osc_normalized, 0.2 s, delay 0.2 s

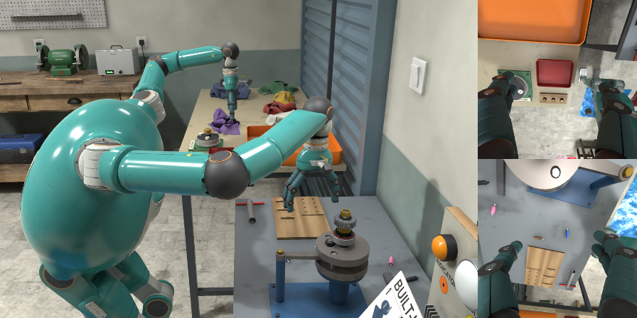R 569 -191 212, -1 0 -100, -96 -28 1, 111, tips 0 -65 146, 12 63 147, -12 63 147. L 362 499 252, 1 0 -100, 0 -100 0, 126, tips 0 75 145, 12 -74 147, -12 -74 147. Base. Camera 392 -1140 726, -1 92 -38, 100 0 -2

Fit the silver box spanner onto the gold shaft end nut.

[-0.079, 0.197, -0.078, 0.003, -0.002, 0.457, -0.69, 0.000, -0.033, -0.006, 0.000, 0.033, -0.009, 0.000, 0.033, -0.009, 0.000, 0.000, 0.000, 0.000, 0.000, 0.000, -1.00, 0.000, 0.000, 0.000, 0.000, 0.000, 0.000, 0.000, 0.000, 0.000, 0.000, 0.000, 0.000]
